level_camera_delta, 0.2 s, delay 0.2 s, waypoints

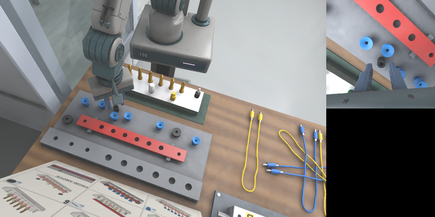R -100 545 347, 0 100 0, -90 0 -43, 30. Camera 588, 8 85 52, 100 -9 0

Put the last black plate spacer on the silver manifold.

R500515500500500500500
